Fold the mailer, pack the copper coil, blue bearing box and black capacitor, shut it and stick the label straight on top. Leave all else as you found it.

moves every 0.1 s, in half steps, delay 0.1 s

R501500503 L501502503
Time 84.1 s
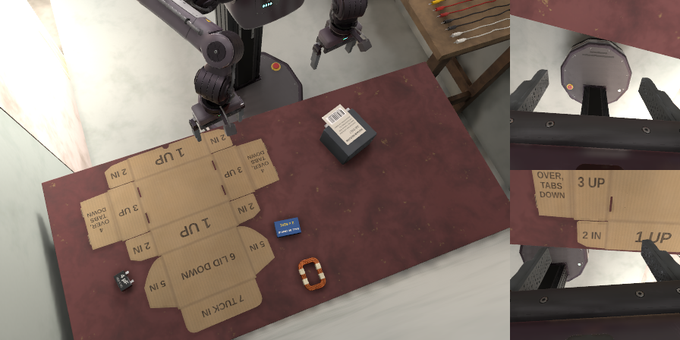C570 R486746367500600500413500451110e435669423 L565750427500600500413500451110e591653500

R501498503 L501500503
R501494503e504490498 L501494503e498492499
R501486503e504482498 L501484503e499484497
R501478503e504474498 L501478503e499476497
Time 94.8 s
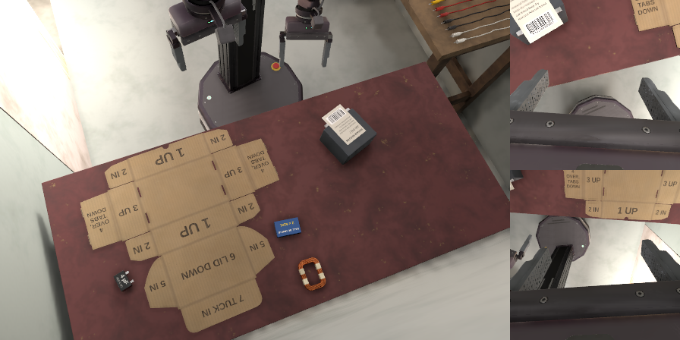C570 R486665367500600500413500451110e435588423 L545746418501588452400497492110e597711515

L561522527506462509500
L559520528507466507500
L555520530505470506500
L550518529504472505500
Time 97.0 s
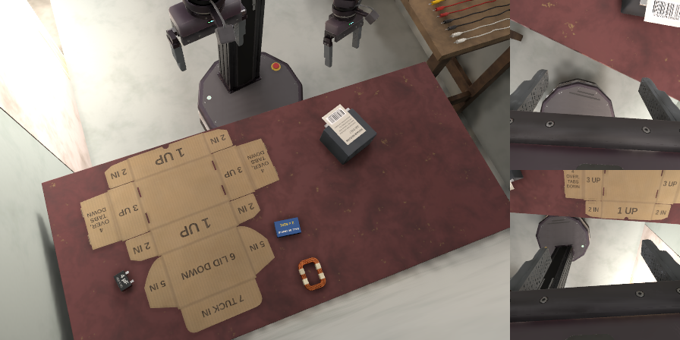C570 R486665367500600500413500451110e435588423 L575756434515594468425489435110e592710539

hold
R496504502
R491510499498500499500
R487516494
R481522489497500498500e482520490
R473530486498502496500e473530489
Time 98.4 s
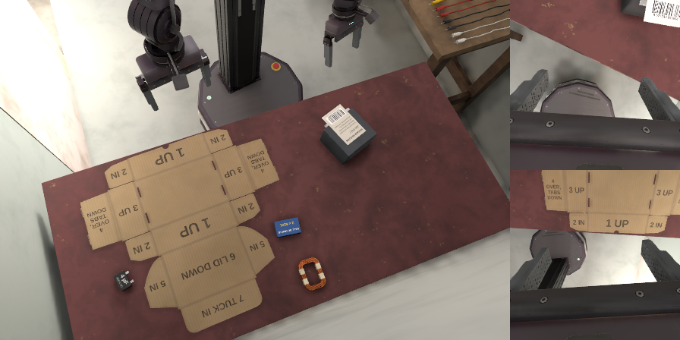C570 R468692359506600495412503452110e416612418 L575756434515594468425489435110e592710539

R492590504495496494500e468590500
R507588507493496493500e477592501
R517588511491496492500e482598509
R527586514491496492500e486602510
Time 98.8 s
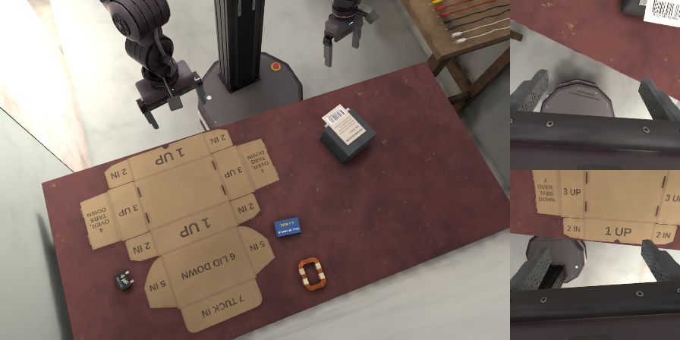C570 R466713359512599492414506449110e409632418 L575756434515594468425489435110e592710539

R536584518491494492500e498602511
R541584525493494493500e504602515
R550576527493494493500e513600516
R559568528492494494500e520596516
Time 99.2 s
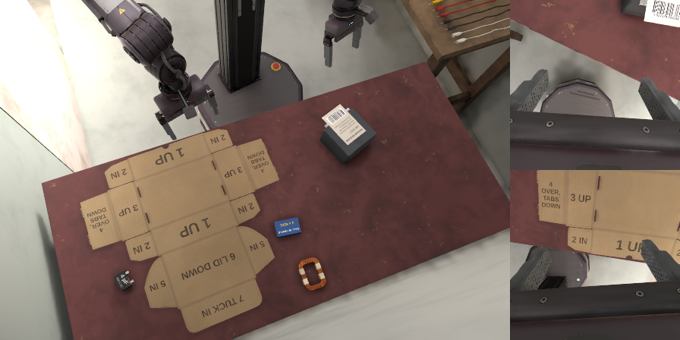C570 R473732362518598487417508445110e408655421 L575756434515594468425489435110e592710539

R564564531493496496500e526592518
R568556532495496494500e533586520
R570546533495494494500e535578519
R568540534496494495500e538572519
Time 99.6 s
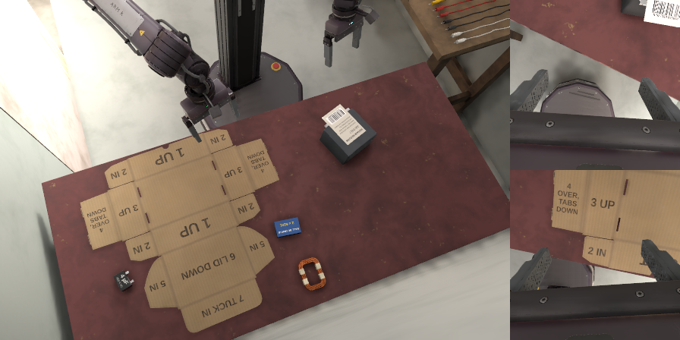C570 R487746368523596484419510442110e413676426 L575756434515594468425489435110e592710539

R565532532495494497500e541564518
R562524530495494497500e539556517
R557518529498496496500e538548516
R551514528498496496500e536540515
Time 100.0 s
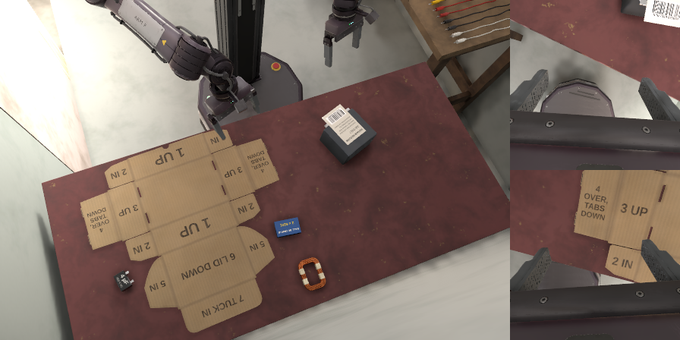C570 R501753375527595482423510438110e422691430 L575756434515594468425489435110e592710539

R545510523497496498500e531532511
R538508519e526526508
R529504515498498499500e522520507
R518504512
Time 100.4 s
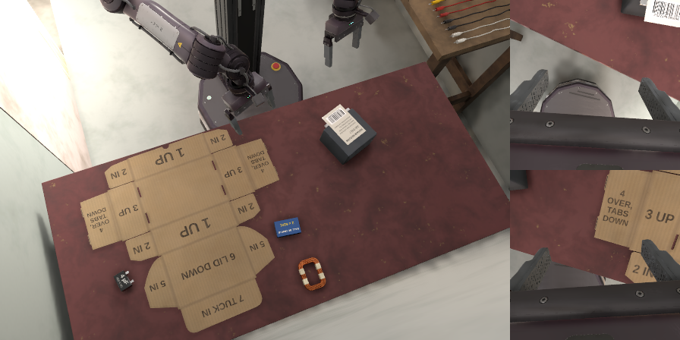C570 R512755380529594481424510436110e429698433 L575756434515594468425489435110e592710539

R509502508
R502502504498500499500
hold
hold
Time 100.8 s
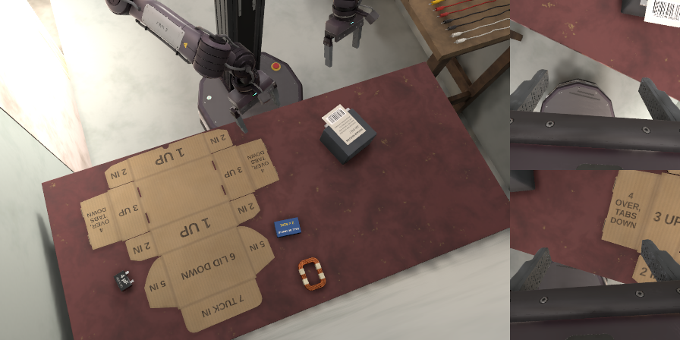C570 R514756381530594481425510435110e430700434 L576756434515594468425489435110e592710539

R500500500
B500499499
B501494496
B503485490
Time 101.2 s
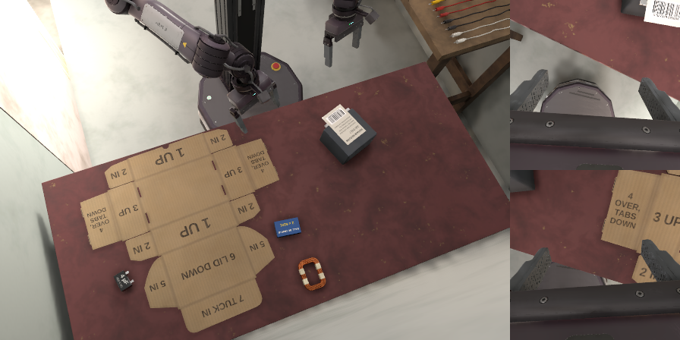C570 R514756381530593480425510435110e430700434 L575756434515594468425489435110e592710538

B504475484
B505466479
B506458474
B507452470
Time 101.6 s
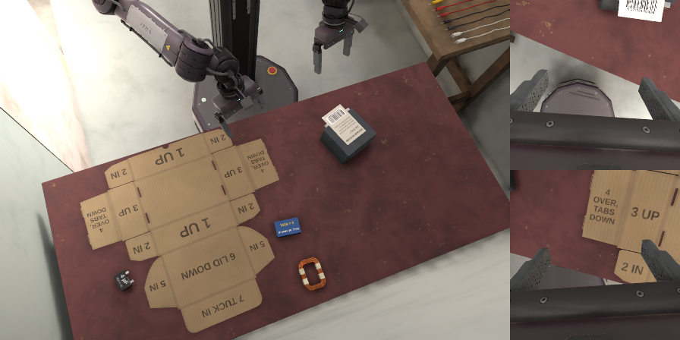C570 R501755375529593479422510438110e419700432 L565756425513594467422489438110e585710528

B507447467
B507445465
B507443463
B508443463
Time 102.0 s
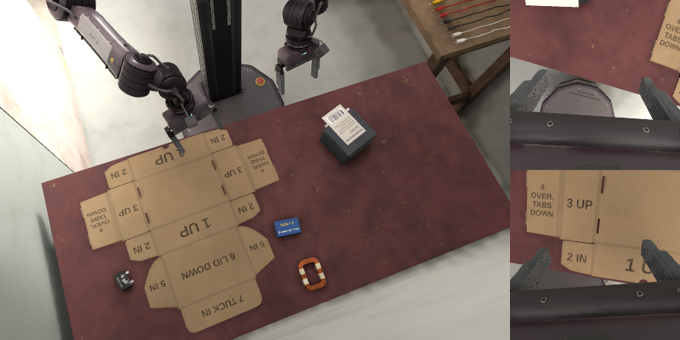C570 R469756362527593476416510447110e393700428 L537756406510594466416489447110e569710507

B508444465
B507447467
B506452470
B506459473
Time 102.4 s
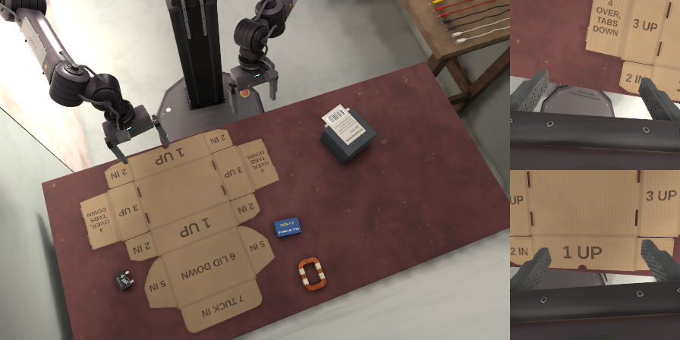C570 R433756353524593474411511456110e365700426 L506756389506594465411490456110e549710486

B505466478
B504474483
L503502502500500500500 B503483489
B501493495
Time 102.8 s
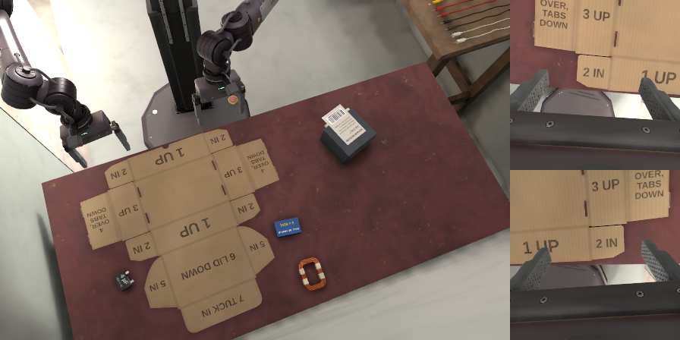C570 R410756349522593472408511462110e348700427 L485756380504594465408490463110e534710474

hold
L507502504
hold
hold
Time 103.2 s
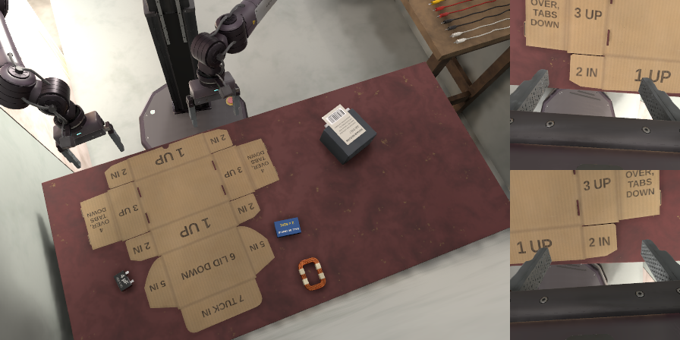C570 R408755349522593472408510463110e346700427 L483756379503594465408490463110e533710472

hold
hold
hold
hold
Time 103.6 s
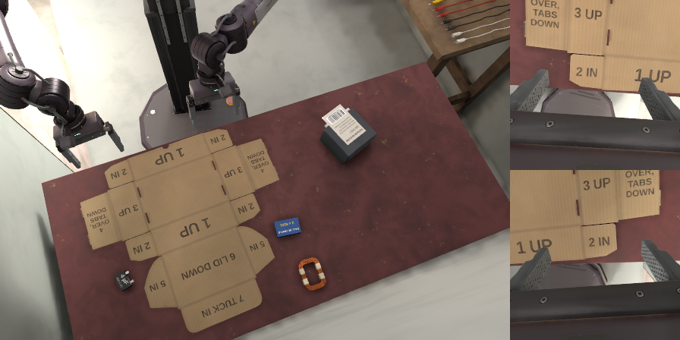C570 R407756349522593472408510463110e346700428 L482756379504594465408490463110e533710472

hold
R498516499500500500478 L511516502500500500478
R493534493500500500460 L518534502500500500460
R492548490500500500460 L521548502500500500460
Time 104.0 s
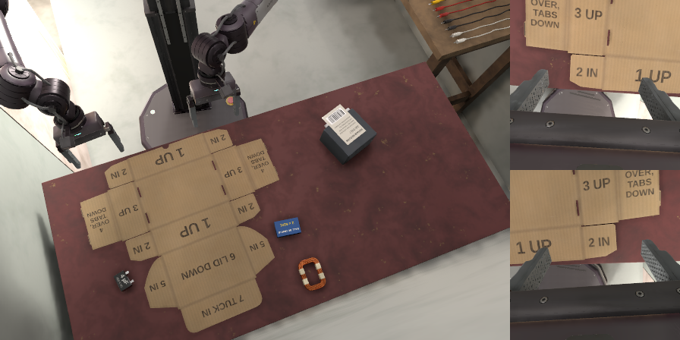C570 R407757349522593472408510463110e346700428 L483757379504594465408490463110e533710472

R494556491500500500460 L521558502500500500460
R494560491 L521562502499500502460
R494558491498500499460 L521558502499500502468
R498536496497500501464 L513536502
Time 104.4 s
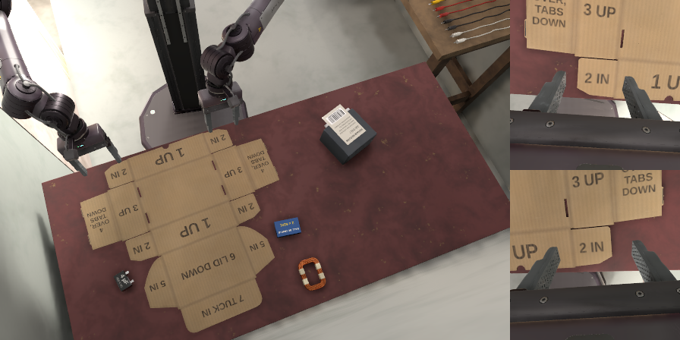C570 R405769346522594472408511463080e347701429 L488769379503594465408489463061e536708473

R499512502499500502500 L503512502
hold
hold
hold
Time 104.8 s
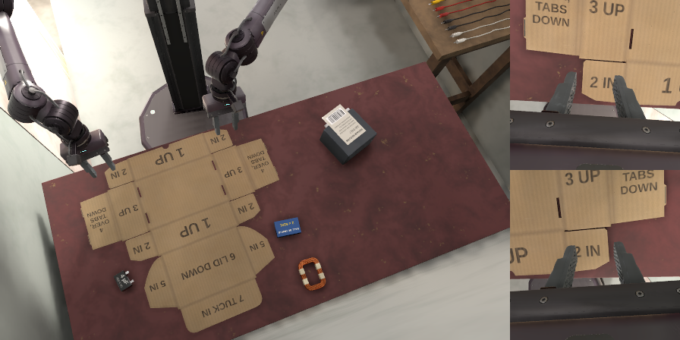C570 R405773345521593472408510463044e347701429 L489773379503594465408489463044e537708473

hold
hold
hold
R502502504
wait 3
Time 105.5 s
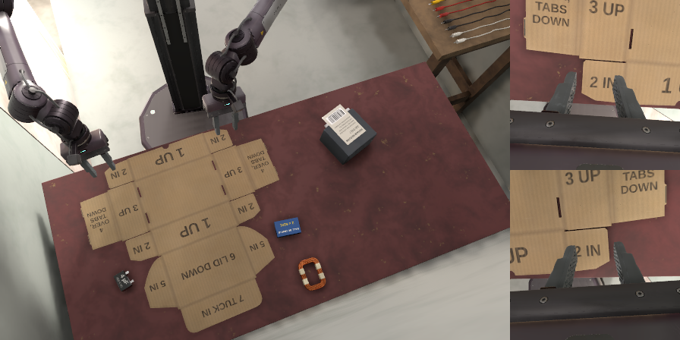C570 R405773346521593472408510463044e347701429 L489773379503594465408489463044e537708473

R501524503 L499526502
R501548503 L498548503
R501556503 L499556504498500499500
R501554503 L499554504
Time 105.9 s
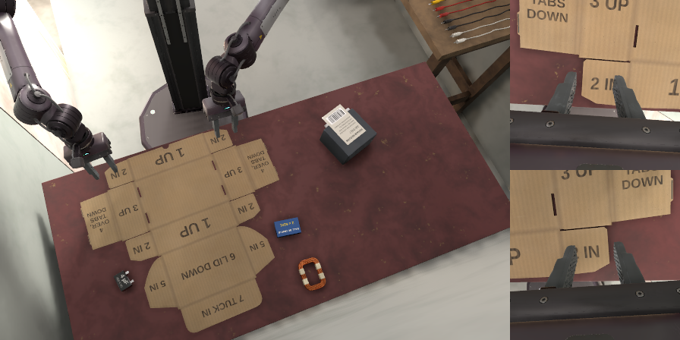C570 R405780346521594472408510463044e348702430 L489780379503594465408489463044e537708471

R502548504501498498500 L498550503e501502481
R501540503 L497542505
R499522502498500499500 L501524503500498500500
hold
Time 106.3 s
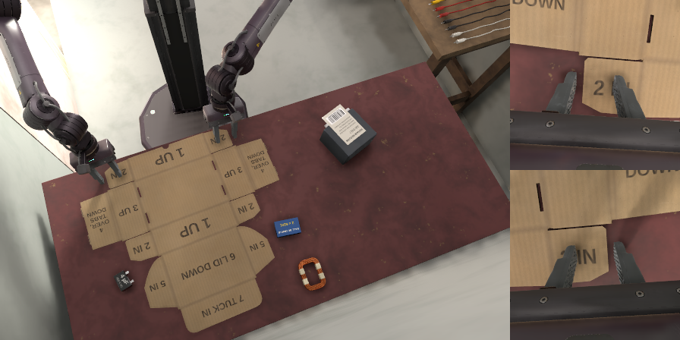C570 R405789346522594472408511463044e351704429 L489789380504593464408490463044e538708467

R501506503
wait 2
R503506502 L499506502
R506504502 L496506499
R511504502 L491506499
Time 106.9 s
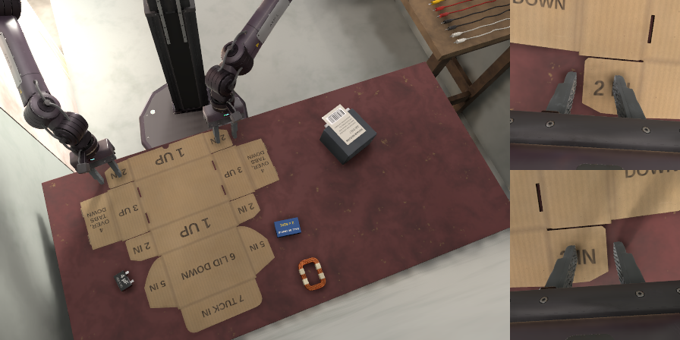C570 R405789346522593471408510463044e351704429 L489789379504593464408490463044e537708467

R514504505 L488504497
R515504506 L483504496
R514502505 L486502495
R511492505 L489494498
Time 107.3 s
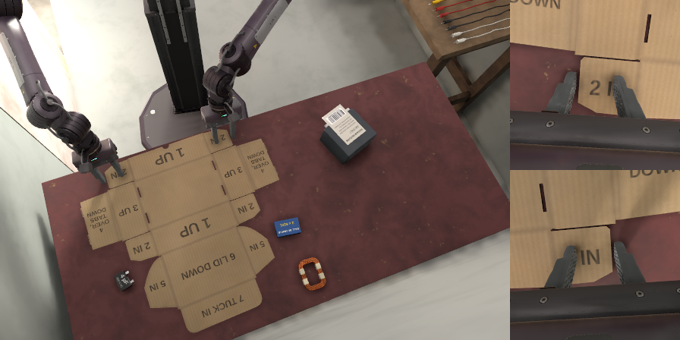C570 R406789346521593472408510463045e351704429 L487789379505594465408491462045e536709466

R509480504 L492482497
R513468506 L489466498
R518462510 L484458499
R523460513 L478458497
